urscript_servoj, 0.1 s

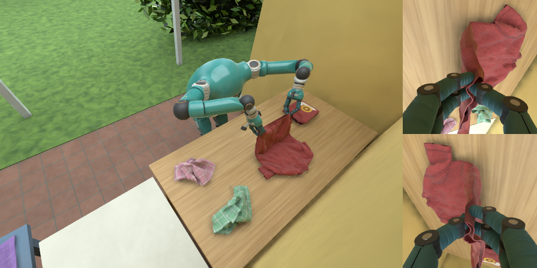R joints 136 85 -82 116 -72 67 62, 515 -140 988, 31 37 -88, -95 5 -31, 0, tips 0 -4 146, 12 7 148, -12 4 147. L joints 113 76 -51 115 -80 81 66, 515 122 989, 29 -37 -88, 95 2 31, 0, tips 0 6 145, 12 -2 146, -12 -2 148. Torso joints 337. Base. Camera 853 -808 1763, -51 40 -76, 60 80 2
servoj([2.3728, 1.4793, -1.4279, 2.0311, -1.2585, 1.1696, 1.0905]) # right
rq_move(255) # right
set_thumb([0.000, -0.004, 0.146]) # right
set_index([0.012, 0.007, 0.148]) # right
set_middle([-0.012, 0.004, 0.147]) # right
servoj([1.9742, 1.3323, -0.8914, 2.0005, -1.3900, 1.4095, 1.1552]) # left
rq_move(255) # left
set_thumb([0.000, 0.006, 0.145]) # left
set_index([0.012, -0.002, 0.146]) # left
set_middle([-0.012, -0.002, 0.148]) # left
set_torso([0.337])
set_base([0.000, 0.000, 0.0000])

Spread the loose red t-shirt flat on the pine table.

servoj([2.3449, 1.4907, -1.4318, 2.0739, -1.2348, 1.1686, 1.0955]) # right
set_thumb([0.000, 0.029, 0.123]) # right
set_index([0.012, -0.022, 0.132]) # right
set_middle([-0.012, -0.021, 0.132]) # right
servoj([1.9370, 1.3535, -0.8910, 2.0589, -1.3702, 1.3973, 1.1800]) # left
set_thumb([0.000, -0.026, 0.124]) # left
set_index([0.012, 0.022, 0.132]) # left
set_middle([-0.012, 0.025, 0.131]) # left
